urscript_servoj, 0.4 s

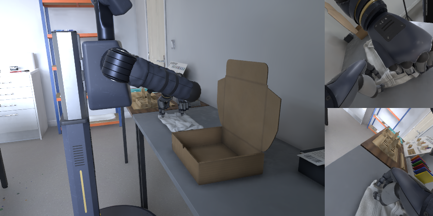R joints 66 -10 -93 81 64 -51 4, 355 267 17, 0 1 -100, 1 100 1, 7, tips 15 31 124, 16 63 125, 6 43 73, -9 40 64, -22 39 58. L joints 78 60 -100 93 122 -57 -79, 470 247 17, 0 0 -100, 10 100 0, 6, tips 15 -31 124, 16 -62 125, 7 -42 71, -10 -40 64, -22 -39 59. Torso joints 638. Base. Camera -38 -1119 433, 27 93 -25, 96 -28 -4
servoj([1.1599, -0.1752, -1.6212, 1.4201, 1.1237, -0.8850, 0.0730]) # right
rq_move(238) # right
set_thumb([0.015, 0.031, 0.124]) # right
set_index([0.016, 0.063, 0.125]) # right
set_middle([0.006, 0.043, 0.073]) # right
set_ring([-0.009, 0.040, 0.064]) # right
set_little([-0.022, 0.039, 0.058]) # right
servoj([1.3679, 1.0490, -1.7517, 1.6285, 2.1275, -0.9882, -1.3775]) # left
rq_move(238) # left
set_thumb([0.015, -0.031, 0.124]) # left
set_index([0.016, -0.062, 0.125]) # left
set_middle([0.007, -0.042, 0.071]) # left
set_ring([-0.010, -0.040, 0.064]) # left
set_little([-0.022, -0.039, 0.059]) # left
set_torso([0.638])
set_base([0.000, 0.000, 0.0000])

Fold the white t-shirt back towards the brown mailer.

servoj([1.1564, -0.1766, -1.6242, 1.4098, 1.1278, -0.8836, 0.0644]) # right
rq_move(255) # right
set_thumb([0.016, 0.041, 0.121]) # right
set_index([0.017, 0.054, 0.122]) # right
set_middle([0.007, 0.043, 0.072]) # right
set_ring([-0.010, 0.040, 0.064]) # right
set_little([-0.021, 0.039, 0.058]) # right
servoj([1.3604, 1.0447, -1.7535, 1.6176, 2.1298, -0.9884, -1.3862]) # left
rq_move(221) # left
set_thumb([0.015, -0.029, 0.125]) # left
set_index([0.015, -0.066, 0.126]) # left
set_middle([0.006, -0.044, 0.074]) # left
set_ring([-0.010, -0.040, 0.065]) # left
set_little([-0.021, -0.039, 0.060]) # left
set_base([0.000, 0.000, 0.0001])
